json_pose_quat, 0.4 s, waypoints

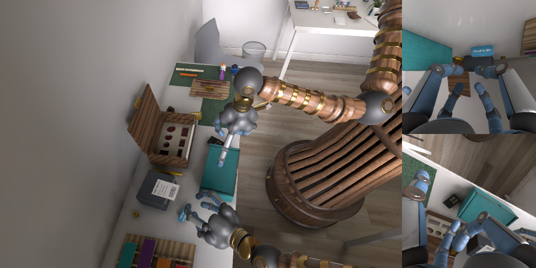R 680 30 152, 3 -1 -100, 56 83 1, 195, tips 0 -122 175, -26 0 113, 0 132 166, -47 0 179. L 855 257 96, 53 -70 -48, 35 70 -62, 45, tips 0 32 179, 32 0 179, 0 -33 179, -33 0 179. Base. Camera 859 462 831, -7 -57 -82, -99 15 -2
{"right": {"position": [0.680, 0.030, 0.152], "rotation": [0.018, 0.295, 0.955, 0.000], "gripper": 0.195, "thumb": [0.000, -0.122, 0.175], "index": [-0.026, 0.000, 0.113], "middle": [0.000, 0.132, 0.166], "ring": [-0.047, 0.000, 0.179]}, "left": {"position": [0.855, 0.257, 0.096], "rotation": [0.336, 0.057, 0.859, -0.383], "gripper": 0.045, "thumb": [0.000, 0.032, 0.179], "index": [0.032, 0.000, 0.179], "middle": [0.000, -0.033, 0.179], "ring": [-0.033, 0.000, 0.179]}, "base": [0.000, 0.000, 0.000]}

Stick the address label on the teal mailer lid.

{"right": {"middle": [0.000, 0.133, 0.166], "ring": [-0.047, 0.001, 0.179]}, "left": {"position": [0.898, 0.228, 0.081], "rotation": [0.321, 0.070, 0.864, -0.381], "thumb": [0.000, 0.033, 0.179]}}
